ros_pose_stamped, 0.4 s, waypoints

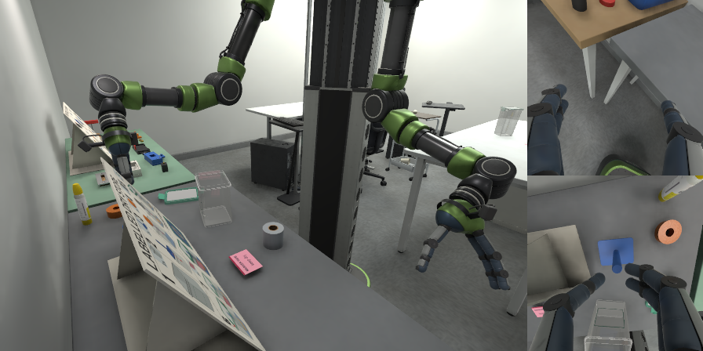R 608 -342 156, 0 0 -100, -47 -88 0, 27, tips 0 -23 146, 12 22 146, -12 22 146. L 420 433 57, 68 15 -72, 36 -92 15, 126, tips 0 75 145, 12 -74 147, -12 -74 147. Base. Camera 989 316 457, -79 -48 -39, -51 86 -1
right_pose: {position: {x: 0.6082, y: -0.3422, z: 0.1558}, orientation: {x: -0.970, y: 0.245, z: 0.000, w: 0.000}}
right_gripper: {position: 0.0273}
right_thumb: {thumb_x: 0.0000, thumb_y: -0.0227, thumb_z: 0.1457}
right_index: {index_x: 0.0115, index_y: 0.0218, index_z: 0.1464}
right_middle: {middle_x: -0.0115, middle_y: 0.0218, middle_z: 0.1464}
left_pose: {position: {x: 0.4200, y: 0.4332, z: 0.0569}, orientation: {x: 0.905, y: 0.199, z: 0.375, w: 0.001}}
left_gripper: {position: 0.1261}
left_thumb: {thumb_x: 0.0000, thumb_y: 0.0752, thumb_z: 0.1454}
left_index: {index_x: 0.0115, index_y: -0.0741, index_z: 0.1465}
left_middle: {middle_x: -0.0115, middle_y: -0.0741, middle_z: 0.1465}
base: {forward: 0.0000, left: 0.0000, turn_left: 0.000}

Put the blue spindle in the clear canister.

right_pose: {position: {x: 0.6057, y: -0.3412, z: 0.1120}, orientation: {x: -0.970, y: 0.245, z: 0.000, w: 0.000}}
right_gripper: {position: 0.0279}
right_thumb: {thumb_x: 0.0000, thumb_y: -0.0230, thumb_z: 0.1457}
right_index: {index_x: 0.0115, index_y: 0.0221, index_z: 0.1465}
right_middle: {middle_x: -0.0115, middle_y: 0.0221, middle_z: 0.1465}
left_pose: {position: {x: 0.4201, y: 0.4332, z: 0.0568}, orientation: {x: 0.905, y: 0.199, z: 0.376, w: 0.001}}
base: {forward: -0.0001, left: 0.0001, turn_left: 0.000}
